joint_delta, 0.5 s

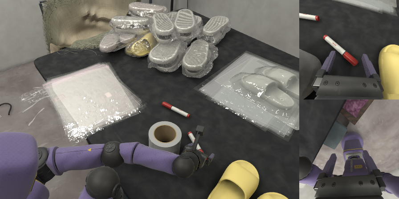R joints 142 6 -78 67 -64 115 -109, 393 15 135, 0 0 -100, 0 -100 0, 68. L joints 118 18 -92 33 -141 84 77, 628 309 39, 39 73 -56, 88 -47 0, 68. Torso joints 51. Camera 518 -190 744, -11 72 -69, 99 13 -1

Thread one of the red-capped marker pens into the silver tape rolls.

R500500500499500500500500 L478464500411499451492500
